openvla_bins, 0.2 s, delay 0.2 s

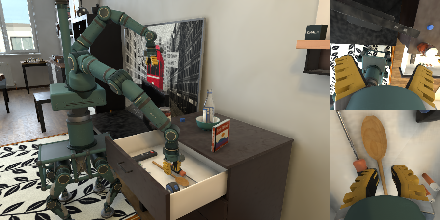R 35 295 1144, 1 96 28, -79 18 -59, 28. L -92 -304 1607, 1 96 28, 44 25 -86, 87. Camera 653, -1 -96 -28

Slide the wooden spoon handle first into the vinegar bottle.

141 134 115 111 132 117 0 128 128 128 128 128 128 254
